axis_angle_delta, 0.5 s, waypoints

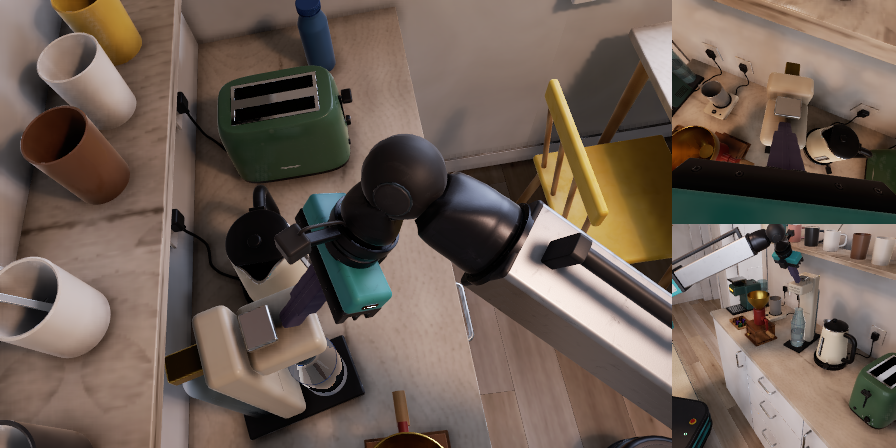R 905 225 401, 29 50 -82, 87 -50 0, 0. Camera 685 269 1004, 38 -25 -89, -77 -62 -15

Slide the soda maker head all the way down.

position: -0.1 -0.1 -6.0; rotation: -0.54 0.84 0.12 0.3; gripper: 0.0
